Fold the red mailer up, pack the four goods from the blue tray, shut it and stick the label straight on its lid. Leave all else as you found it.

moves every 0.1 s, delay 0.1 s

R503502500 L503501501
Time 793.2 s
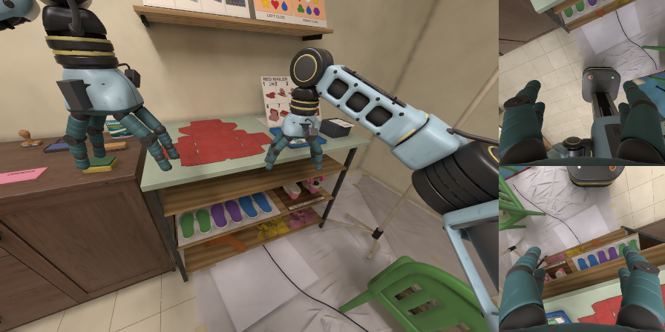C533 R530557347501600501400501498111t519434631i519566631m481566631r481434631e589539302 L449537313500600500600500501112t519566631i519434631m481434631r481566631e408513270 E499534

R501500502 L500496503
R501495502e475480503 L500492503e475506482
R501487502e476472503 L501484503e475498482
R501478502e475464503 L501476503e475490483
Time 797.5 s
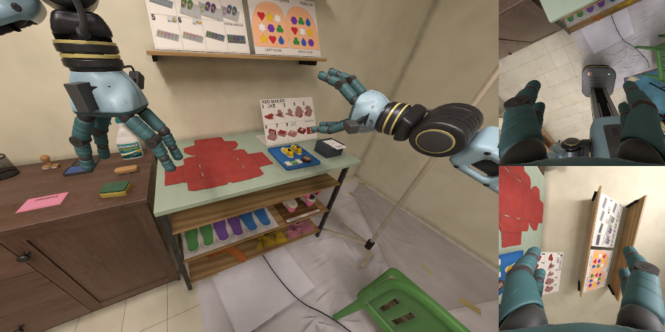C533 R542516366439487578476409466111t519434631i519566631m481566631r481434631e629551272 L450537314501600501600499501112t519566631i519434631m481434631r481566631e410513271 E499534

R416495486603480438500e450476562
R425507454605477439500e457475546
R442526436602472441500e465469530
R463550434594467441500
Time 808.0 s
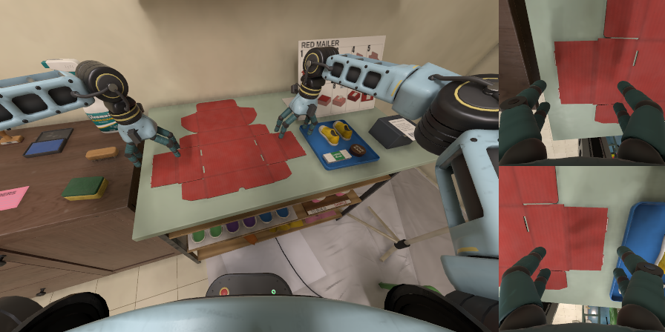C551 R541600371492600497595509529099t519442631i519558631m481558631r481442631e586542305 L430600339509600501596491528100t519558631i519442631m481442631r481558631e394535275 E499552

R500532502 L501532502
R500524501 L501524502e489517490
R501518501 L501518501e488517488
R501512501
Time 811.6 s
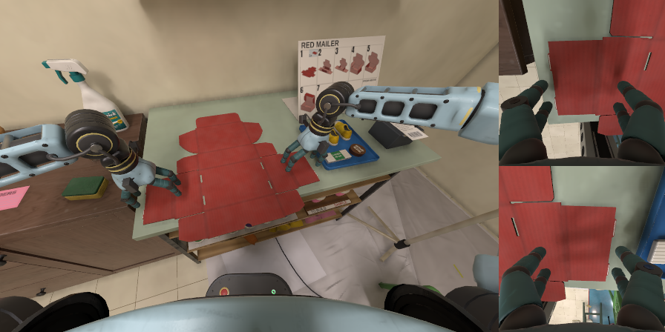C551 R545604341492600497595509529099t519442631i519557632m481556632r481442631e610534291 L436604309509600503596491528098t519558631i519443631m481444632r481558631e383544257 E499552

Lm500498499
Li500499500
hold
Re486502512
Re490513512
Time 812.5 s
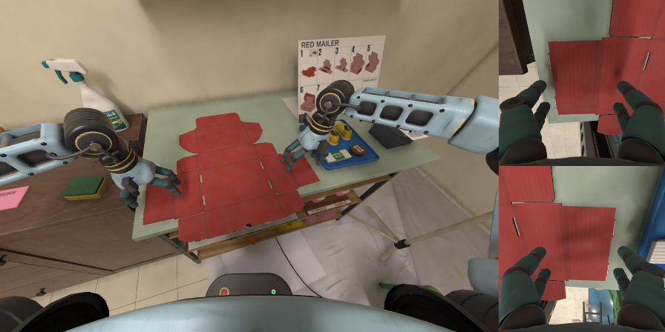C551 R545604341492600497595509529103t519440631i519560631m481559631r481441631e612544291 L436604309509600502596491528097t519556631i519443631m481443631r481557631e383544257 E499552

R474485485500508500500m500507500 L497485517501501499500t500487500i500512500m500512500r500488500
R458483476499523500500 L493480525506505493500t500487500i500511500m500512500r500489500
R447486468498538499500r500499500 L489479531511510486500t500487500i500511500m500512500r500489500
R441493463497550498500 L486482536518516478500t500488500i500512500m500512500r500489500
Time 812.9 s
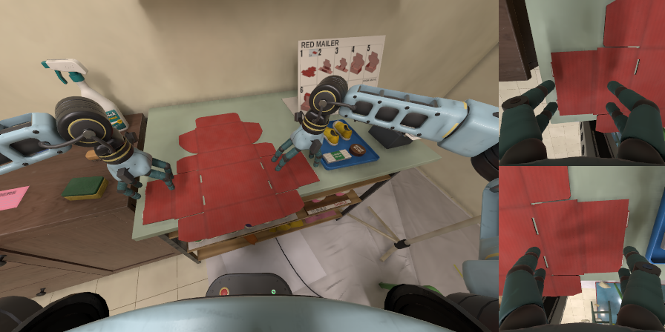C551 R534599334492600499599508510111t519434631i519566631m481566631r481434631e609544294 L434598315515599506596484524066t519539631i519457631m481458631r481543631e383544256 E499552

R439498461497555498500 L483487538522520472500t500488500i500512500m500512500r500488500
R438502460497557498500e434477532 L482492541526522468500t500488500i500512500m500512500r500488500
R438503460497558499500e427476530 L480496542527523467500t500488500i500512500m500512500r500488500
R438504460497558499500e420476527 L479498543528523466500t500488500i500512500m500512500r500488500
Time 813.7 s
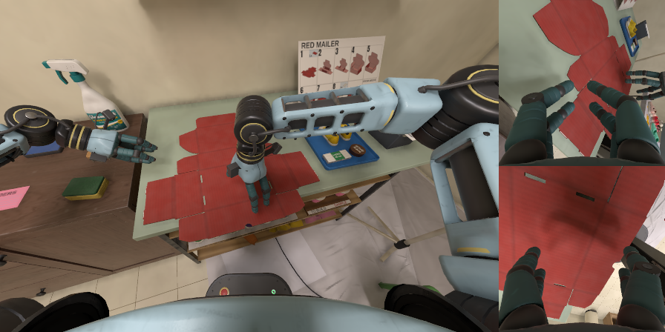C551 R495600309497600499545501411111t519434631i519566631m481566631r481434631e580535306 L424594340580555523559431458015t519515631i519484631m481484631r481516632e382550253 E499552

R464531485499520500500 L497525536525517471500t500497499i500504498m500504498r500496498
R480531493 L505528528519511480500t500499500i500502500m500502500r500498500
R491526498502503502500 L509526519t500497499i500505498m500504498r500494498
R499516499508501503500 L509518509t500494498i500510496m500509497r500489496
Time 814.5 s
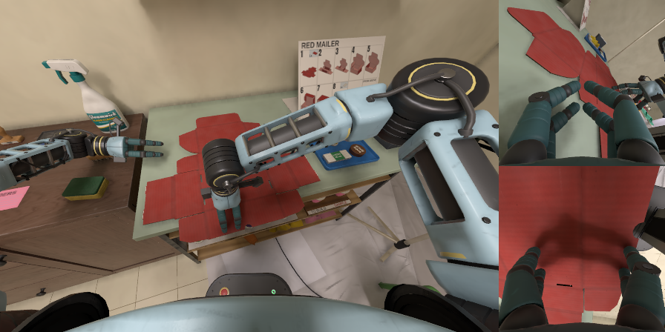C551 R485610304491598520527522406111t519434631i519567631m481566631r481434631e569533306 L424603350595526519532432434006t519511631i519489631m481489631r481511630e390556272 E499552

R505500494533499510500i500499501
R505501494531499510500
R504501495528499509500
R504502497522500507500
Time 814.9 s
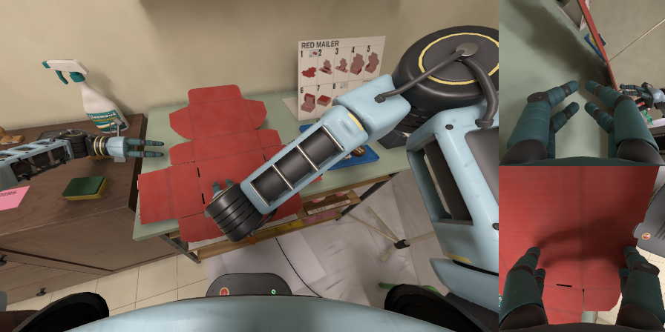C551 R486609301481585550524553419111t519434631i519567631m481566631r481434631e563526304 L424603350595526519532432434007t519512631i519489631m481488631r481512631e390556272 E499552

R503503500516500505500i500499500 L506501501
R503503502510500503500 L517501504
R503503503506500501500i500498500 L525501507
L523501506
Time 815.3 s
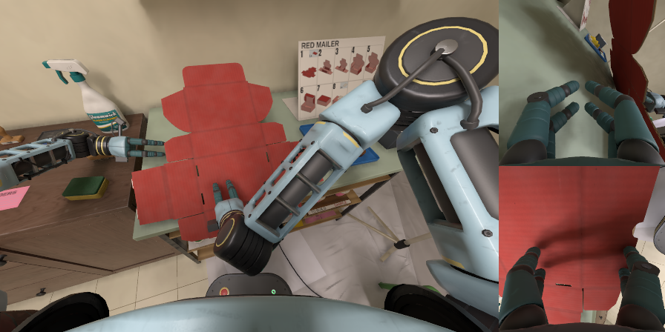C551 R486609300478576561522565427111t519434631i519567631m481566631r481434631e558525303 L427603351595526519532431434007t519512631i519489631m481488631r481512631e390556273 E499552

L515501504
Ri500498501
hold
hold
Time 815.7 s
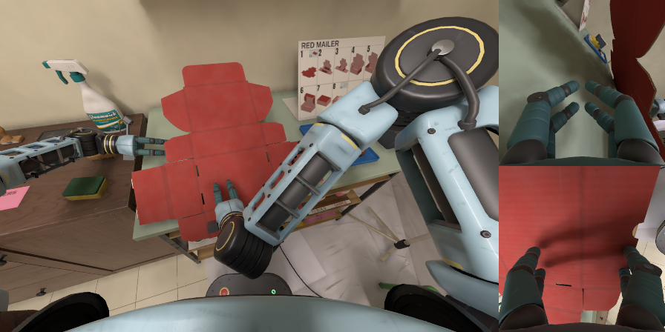C551 R486608300478576561521565427111t519434631i519567631m481566631r481434631e557525303 L431603352595526519532431434007t519512631i519489631m481488631r481512631e391556274 E499552

hold
L502502500
L502503499
Ri500497502
hold
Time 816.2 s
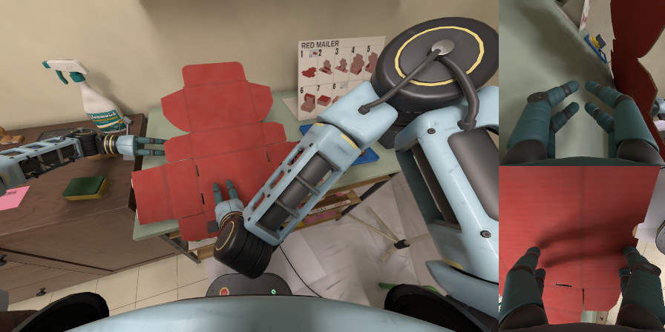C551 R486608300478576561521565427111t519434631i519567631m481566631r481434631e557525303 L430603352595526519532432434007t519512631i519489631m481488631r481512631e390556273 E499552

L502502499
hold
Ri500496501
R502503504 L502501500
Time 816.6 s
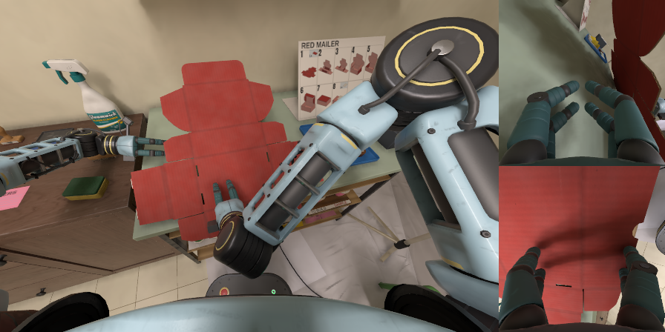C551 R486608300478576561521565427111t519434631i519567631m481566631r481434631e557525303 L430604352595526519532432434007t519512631i519489631m481488631r481512631e390556273 E499552

Re478498494
L515501504
L532502510
L548502515
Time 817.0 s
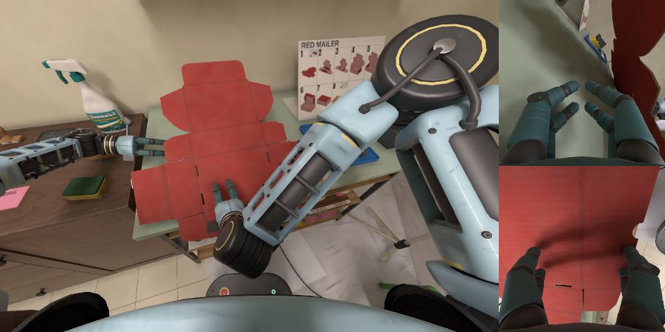C551 R486608300478576561521565427111t519434631i519567631m481566631r481434631e557524302 L432603352595526519532432434007t519512631i519489631m481488631r481512631e391556274 E499552

L557502517
L560502518
L560502517
Rm500499500 L555502516
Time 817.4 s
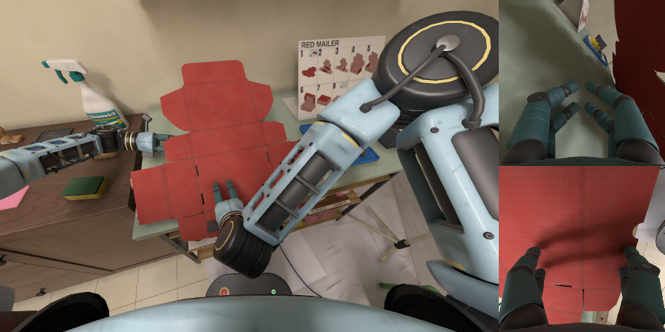C551 R486608300478576561521565427111t519434631i519567631m481566631r481434631e557524302 L448603357595526519531431434007t519512631i519488631m481488631r481512631e395557280 E499552

L548501514
R502503505497498502500i500495502 L535502511
R503502506491495504500
R504502508484492506500
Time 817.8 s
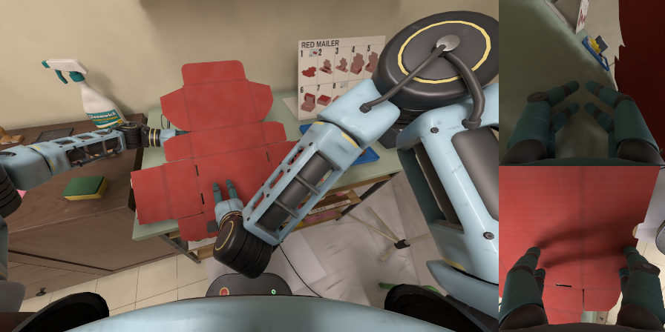C551 R486608300477577560522564426111t519434631i519566631m481566631r481434631e559524303 L462603361595526518531431434007t519512631i519488631m481488631r481512631e399558285 E499552

R504502510477489509500
R504502512472488512500i500496501
R505503513468488515500m500501500e546518502
R505503514466489518500e540521500
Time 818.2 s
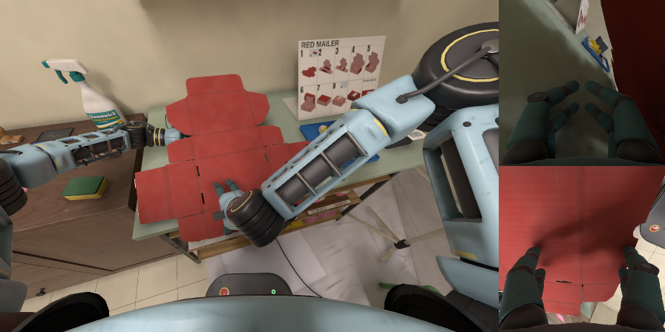C551 R486608301465587536525546415111t519434631i519565631m481566631r481434631e579528304 L463603362595526519532431435007t519512631i519488631m481488631r481512631e399558285 E499552

R504504514464491519500e531529501
R504506514466494519500 Le495498494
R503509515469496517500t501503501i500498501 Lt500501500
R503510513475498514500t501504501
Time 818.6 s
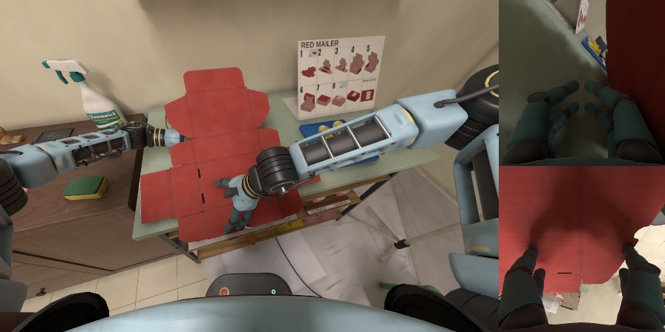C551 R486608303448585501528518406111t517431630i519565631m481567631r481434631e595539302 L463604362595526519532431435006t519511631i519488631m481488631r481512631e399558285 E499552

R503511510480499511500t502504501 L502501501
R499511507486505510500t502504502i500496502 L504501498r500503501
R494510504491515509500 L508501494
R490509503495524510500t503503502 L513501490r500504501
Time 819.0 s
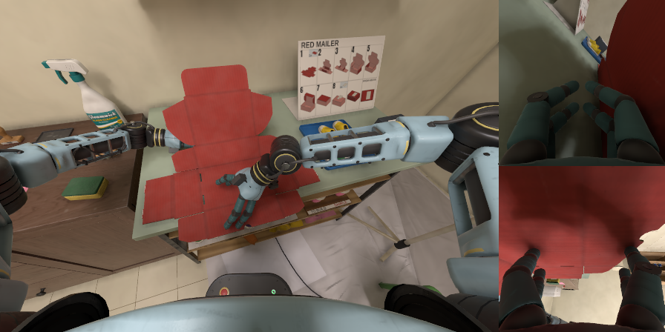C551 R486609305438577486525503403111t517434631i519569630m481567631r481434631e600548300 L463604361595525519532432434007t519512631i519488631m481488631r481510630e399557285 E499552

R487508501497528510500i500493503 L518501487r500504501
R486508500497529511500i500492503 L522502486r500504501
R486507502497529511500t504502500i500490504 L524503486
R486507504497530512500t505502500i500488504 L524500486r500503501
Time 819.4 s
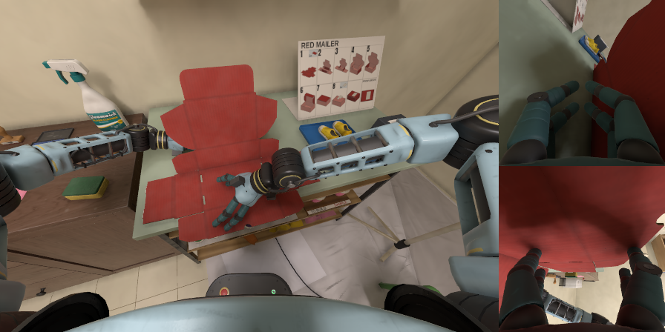C551 R482609306429570504497503400111t516433631i519571629m481567631r481434631e599545301 L468603358595525519531431434007t519512631i519488631m481488631r481512631e398557284 E499552

R487506507498532512500t505504501i500488504 L523497486
R490505508498527510500t505505502i500487505 L518496489
Rt505506503
R498506506t505506503i500488505 Lr500502500
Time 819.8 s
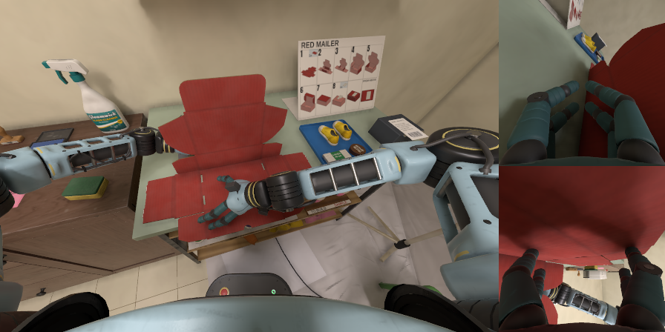C551 R477608307426563524469500405111t518432630i519568630m481567631r481434631e599562301 L474602353595526519532431434007t519512631i519488631m481488631r481513632e396556282 E499552

R501507504499505503500t505506502i500489504
hold
Rt504506502
R501508503i500492502 Lr500501499
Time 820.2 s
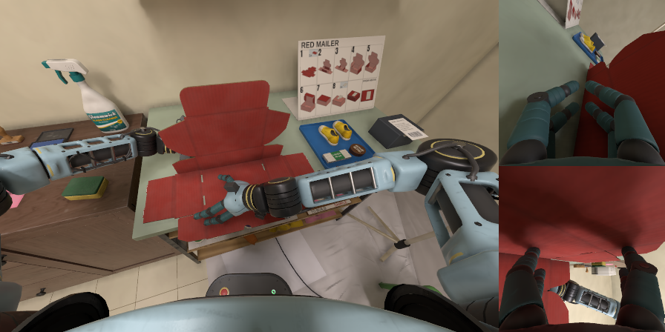C551 R477608307426561528464500407111t519433631i519564632m481567631r481434631e599564300 L475602352595526519531431434007t519512631i519488631m481488631r481513631e396556282 E499552

Ri500493502
L508500497500500501500r500501500
Ri500494502 L517496491500502501500
L522494482500502503500
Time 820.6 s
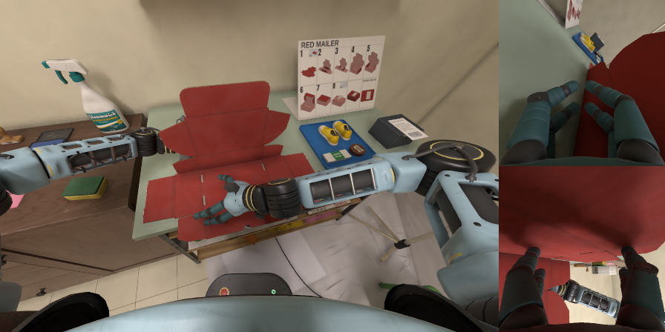C551 R477608307426561528464500407111t519434631i519564632m481567631r481434631e599564300 L476601352595526519532432434007t519512631i519488631m481488631r481512631e396556282 E499552

Ri500495502 L522494474499502505500e484487481
Re472497514 L517497471499501507500e482485477
Ri500495501 L513500472498500508500e482485475
Rt503506501i500496501 L509503477498500508500r500500501
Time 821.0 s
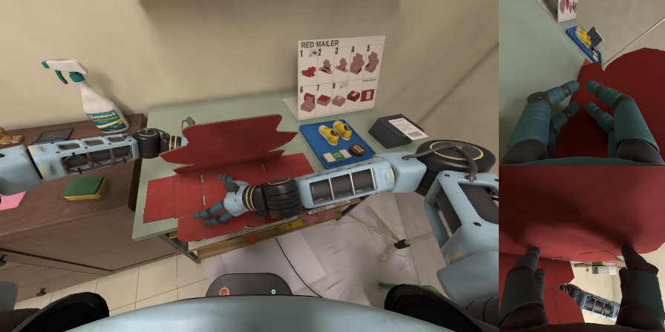C551 R477608307426561528464500407111t519434631i519564632m481567631r481434631e599563300 L482599344594531517534433434007t519512631i519488631m481488631r481513631e394552280 E499552

L507505481498500508500
Ri500497501 L506505486499500507500
Rt503506502 L505505490499500505500e488499482
L504504495499500504500e487502481
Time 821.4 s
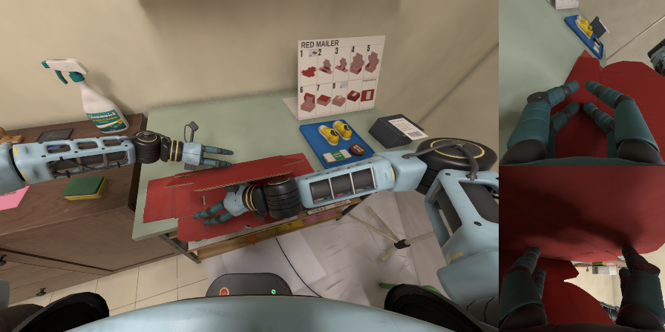C551 R477608307426561529464500407111t519434630i519565631m481567631r481434631e599563300 L483600338591538517540435435007t519512631i519488631m481488631r481509631e393548278 E499552

Ri500497501 Lr500505501
R502508503 L501503503499501499500r500507501
L499501510500501495500
L495501522501501491500m500500501r500508502
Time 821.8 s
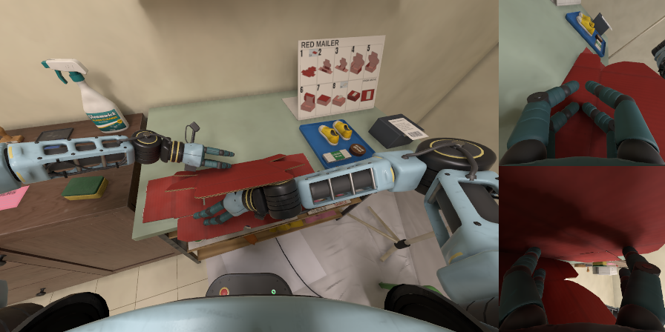C551 R477608307426561529463500407111t519435631i519565631m481567631r481434631e599563300 L484600337590540517540435435007t519512631i519488631m481488630r481509630e393549278 E499552

L491501536502500488500
Rt503505503i500497502 L483507544502500489500
L475513545501500492500
Ri500498501 L469515540e504514504
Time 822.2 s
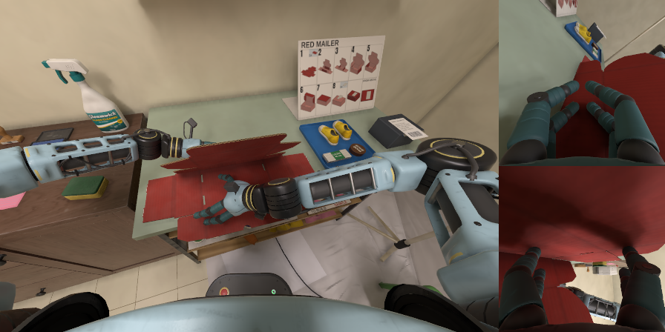C551 R477608307426561529463500407111t519435631i519565631m481567631r481434631e599563300 L481600347594529516533433434007t519512631i519488631m481488631r481516632e396556282 E499552

Rt502504502 L466512534r500499500e502510502
Rt502504501 L468507529500499499500r500498500e501505501
L471504526r500497499
Ri500499501 L477503524r500497499
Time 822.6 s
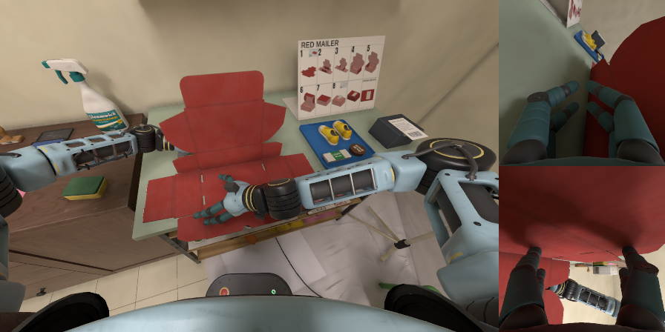C551 R477608307427561529463500407111t519435632i519565632m481567631r481434631e599563300 L470603357595526516530432434007t519512631i519488631m481488632r481515632e399558285 E499552

Rt503503501 L482502522
L488502517
Ri500499500 Lr500499500
Rt503503500
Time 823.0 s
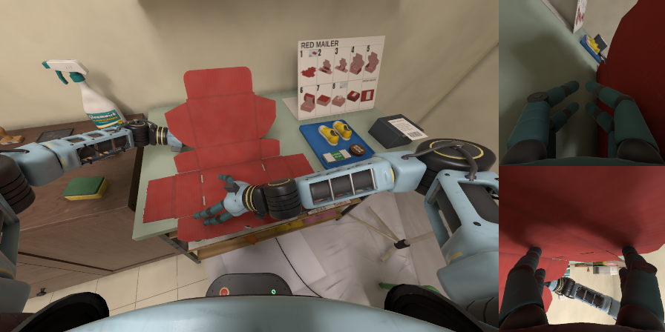C551 R477608307426561529463500407111t518435632i519565632m481567631r481434631e599563300 L464603363595526517531432434007t519512631i519488631m481488632r481513631e401559287 E499552

hold
Rt503502500
Ri500499500
Ri500500499
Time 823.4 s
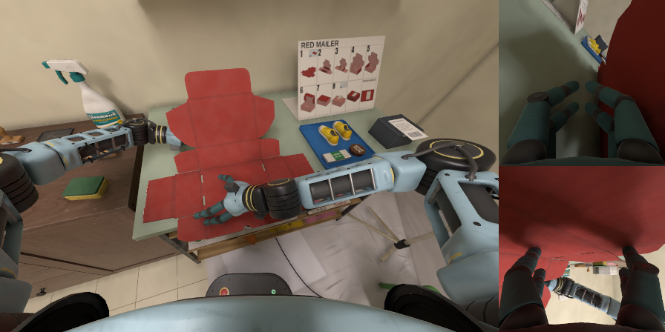C551 R477608307426561529463500407111t519434631i519565631m481567631r481434631e599563300 L464603364595526517531432434007t519512631i519488631m481488632r481512631e401559287 E499552

hold
hold
L502503502
Rt503502501i500501501
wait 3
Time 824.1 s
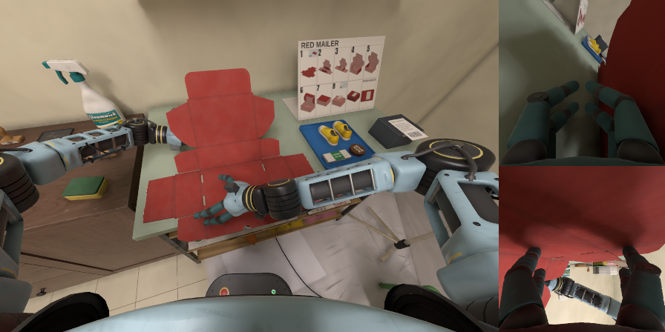C551 R477608307426561529463500407111t519435631i519565631m481567631r481434631e599563300 L464603364595526517531432434007t519512631i519488631m481488632r481512631e401559287 E499552

R501501503t503501501 L485501496
R502494504497499499500 L468500491
R506486508494495490500 L449498484
R511478513491489479500 L439495478498499501500
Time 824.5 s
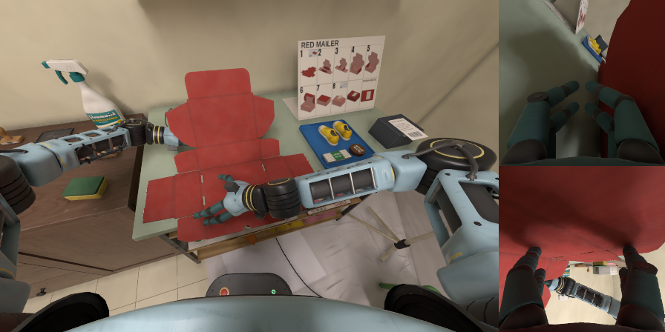C551 R477607307427562528464499407111t521435632i519566632m481567631r481434631e599560301 L458603362595526517531432434007t519512631i519488631m481488632r481512631e398559283 E499552

R516470519489484467500t499499500e450421519 L436491473491494505500e467486459
R518464520486480460500t498498499e439432517 L437488469481487510500e465478449
R517462517485479460500t497499499e431449515 L444481462471480515500
R515465512484480464500t498499499 L453475454464474519500
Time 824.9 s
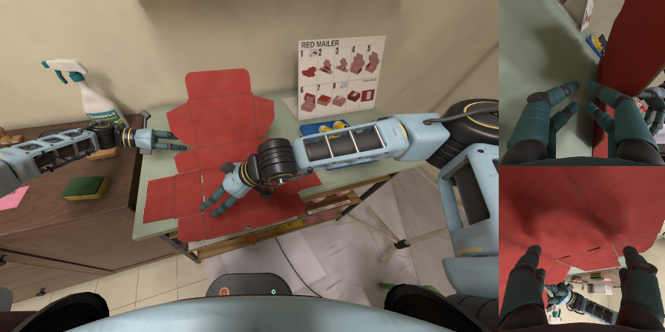C551 R482599313449586511477499403111t520434632i519566632m481567631r481434631e591541304 L438600354591534522540428444007t519512631i519488631m481488632r481512631e388552269 E499552

R511475507488485475500 L467469444460472521500
R507486503492491485500 L481465438459470522500
L498466436458469523500
R504499502 L512469436458468524500
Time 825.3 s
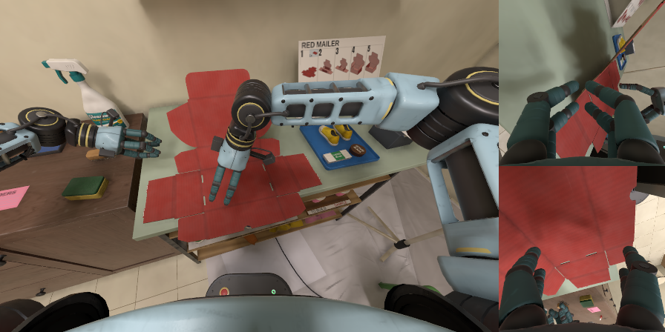C551 R485591315474596494491492401111t518434631i519566632m481567631r481434631e583536305 L427590337574562527566425491008t519512631i519488631m481488632r481512631e381551246 E499552

L520475443461471523500
R503502503 L522480452467475520500
L517487468477482515500
L511494482486490509500
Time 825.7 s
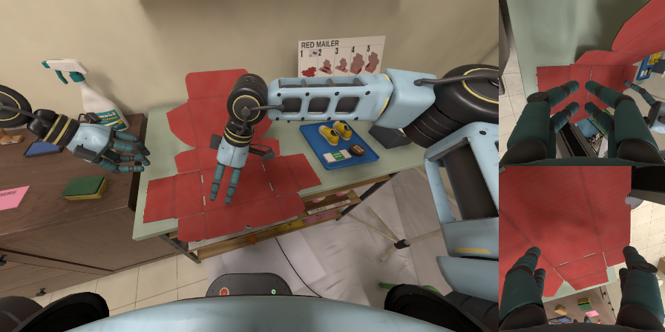C551 R485591315475597493492491401111t518434631i519566632m481567631r481434631e582536306 L432583319551584517575447538008t519512631i519488631m481488632r481512631e380551243 E499552

hold
L503500499
hold
hold
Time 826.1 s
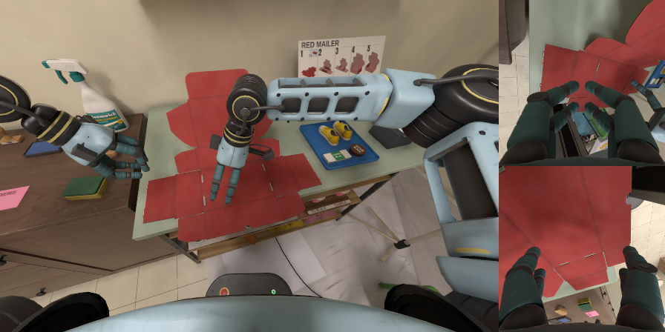C551 R485591315475597493492491401111t518434631i519566632m481567631r481434631e582536305 L433581315545588513576454547008t519512631i519488631m481488632r481512631e381550244 E499552

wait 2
L502501503
R503502502 L503500504
hold
L503500503
hold
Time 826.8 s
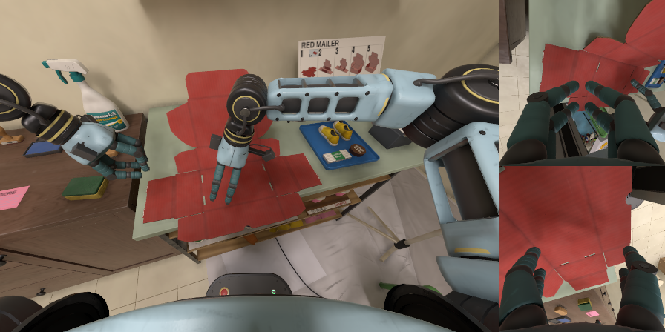C551 R485591315475597493492491401111t518434631i519566632m481567631r481434631e582536305 L433581315545588512576455547008t519512631i519488631m481488632r481512631e381549244 E499552

hold
R502500502 L502500502
R502496502e470488504 L502495503e499503487
R503489502e470481504 L502488503e499495487
R503480502e470472504 L502479503e499487487
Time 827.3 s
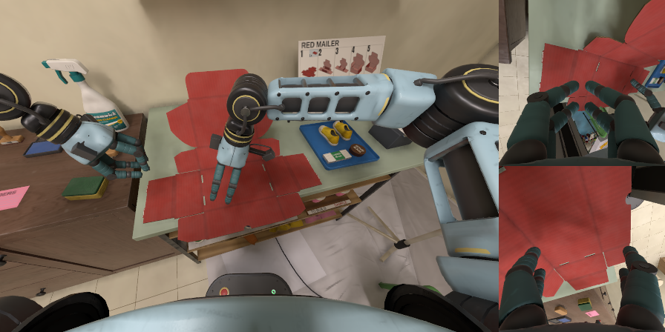C551 R485590315475597493492491401111t518434631i519566632m481567631r481434631e582535305 L433581315545588512576454547008t519512631i519488631m481488632r481512631e381549244 E499552

R503472502e470466504 L502471502e499481488
R503466502e470462503 L502466502e499478488
R502467502e469463504 L502467502e499478488
R502469502e469463504 L502468503e499479488
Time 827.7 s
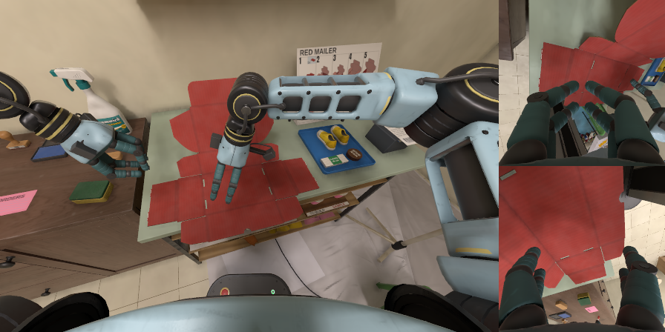C551 R486589315475597493492491401111t518434631i519566632m481567631r481434631e583534305 L433580315545588512576454547008t519512631i519488631m481488632r481512631e381548245 E499552

R502472502e469465504 L502471503e499480487
R503473503e469465504 L502471503e499480487
R503473503e469465504 L502472503e499481486
R503473502e468465504 L502473502e499481486
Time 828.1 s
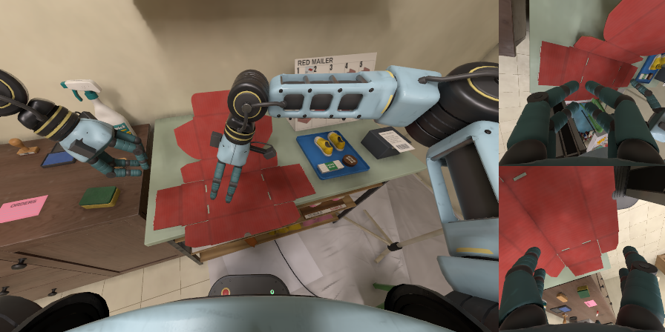C551 R486589315475597493492491401111t518434631i519566632m481567631r481434631e584534305 L434579315545588512576454547008t519512631i519488631m481488632r481512631e381547245 E499552

R503474502e468465504 L502473503e498481486
R503477502e468467505 L502476503e498482485
R503484503e467472505 L502482503e498486484
hold
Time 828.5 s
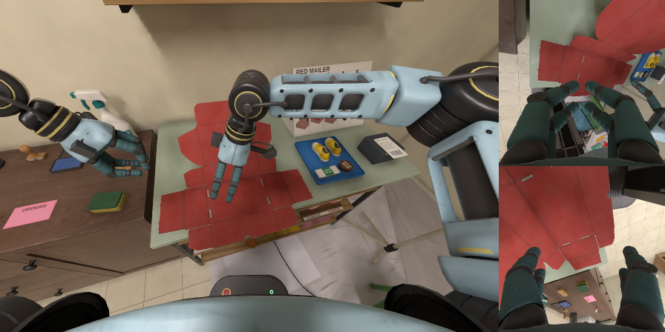C551 R486589315475597493492491401111t518434631i519566632m481567631r481434631e584534305 L434580315545588512576454547008t519512631i519488631m481488632r481512631e382548245 E499552

hold
R502500502
hold
hold
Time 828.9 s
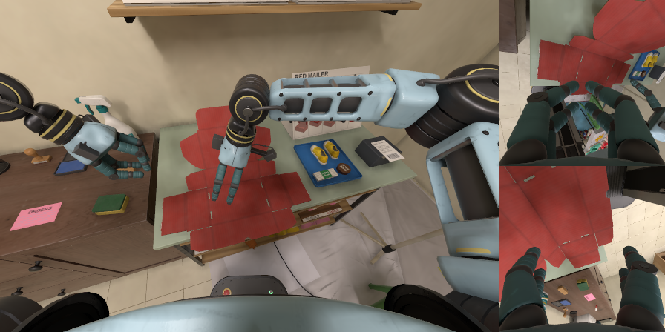C551 R486591315475597493492491401111t518434631i519566632m481567631r481434631e584536305 L434581315545588512576454547008t519512631i519488631m481488632r481512631e382549245 E499552

hold
hold
B499500503
R503502503 B495502515
B488505534
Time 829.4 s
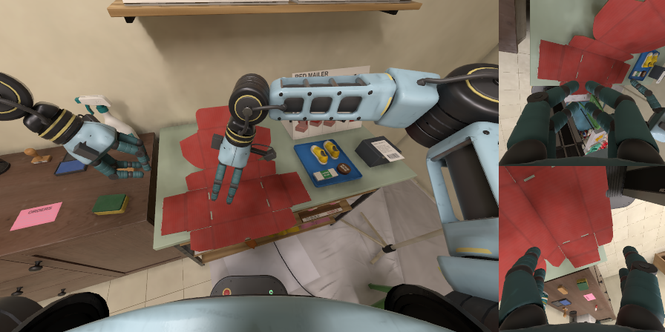C551 R486591315475597493492491401111t518434631i519566632m481567631r481434631e583536305 L434581315545588512576455547008t519512631i519488631m481488632r481512631e381549243 E499552

B482508550
B478509560
B478509560
B481507552
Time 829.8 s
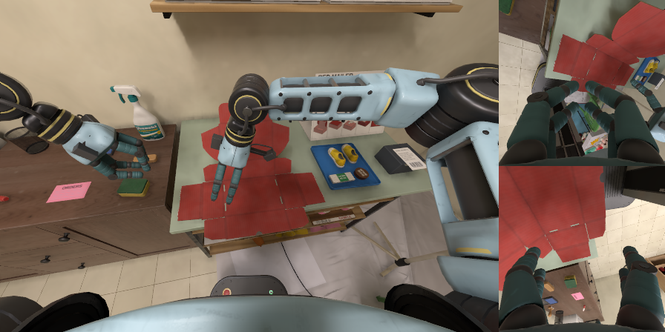C551 R486591314475597493492491401111t518434631i519566632m481567631r481434631e583535305 L434581315546588512576454547008t519512631i519488631m481488632r481512631e381549240 E499552

B487505536
B494502518
hold
hold
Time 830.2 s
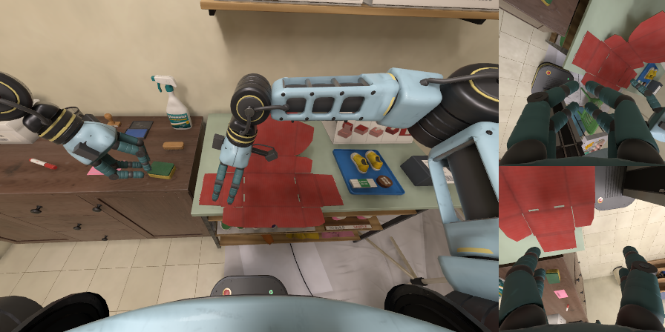C551 R487591314475597493492491401111t518434631i519566632m481567631r481434631e586535304 L435581315546588512576454547008t519512631i519488631m481488632r481512631e383549244 E499552

hold
hold
hold
hold
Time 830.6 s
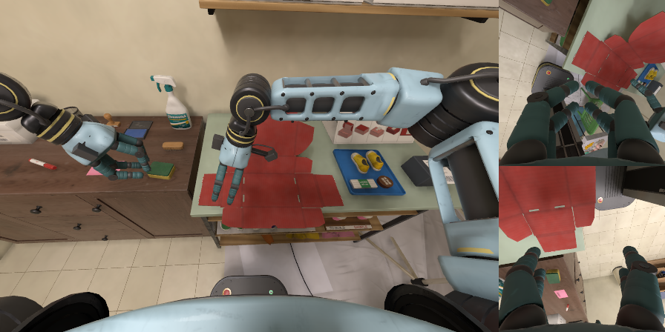C552 R487590314475597493492491401111t518434631i519566632m481567631r481434631e585535303 L435581314545588512576454547008t519512631i519488631m481488632r481512631e382549243 E499552

R504501501
hold
hold
hold
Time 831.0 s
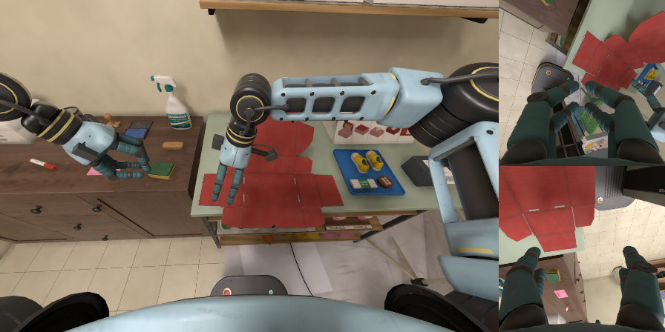C552 R487590314475597493492491401111t518434631i519566632m481567631r481434631e585535303 L435581314545588512576455547008t519512631i519488631m481488632r481512631e382549243 E499552

R503501498 L502501497500500500500 E492504
E471517
E446531
E434538
E444532
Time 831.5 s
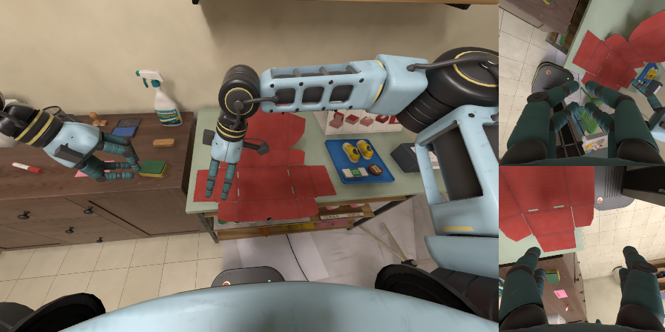C556 R477589312476597490504491401111t518434631i519566632m481567631r481434631e576534315 L425580305544588518569454556008t519512631i519488631m481488632r481512631e382548228 E492556

hold
hold
hold
hold
